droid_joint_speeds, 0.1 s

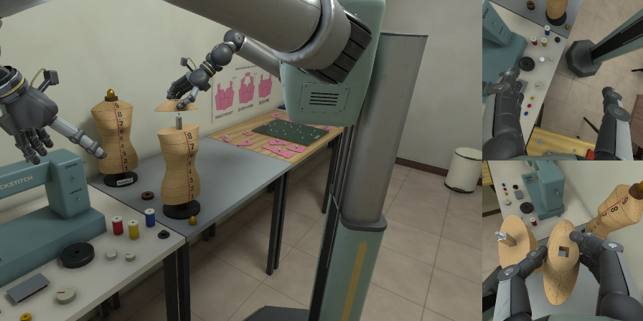R joints -12 58 25 137 -71 -17 165, 480 -302 381, 64 36 -68, 60 -79 15, 48, tips 0 -33 145, 23 19 144, 0 33 147, -23 34 147. L joints 116 41 -127 79 -69 52 116, 556 254 412, -24 -43 -87, -96 24 14, 126, tips 0 76 145, 23 -74 147, 0 -74 147, -23 -74 146. Torso joints 860. Base. Camera 183 822 674, 4 -91 -41, -100 -7 5

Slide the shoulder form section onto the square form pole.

[0.56, 0.24, -0.49, 0.19, 0.05, 0.49, 0.05, 0.74, 0.000, 0.000, 0.000, 0.000, 0.000, 0.000, 0.000, 0.000, 0.000, 0.000, 0.000, 0.000, 0.00, 0.01, 0.01, 0.02, 0.00, -0.01, 0.01, 0.00, 0.000, 0.000, 0.000, 0.000, 0.000, 0.000, 0.000, 0.000, 0.000, 0.000, 0.000, 0.000, 0.004, 0.000, 0.000, 0.00]
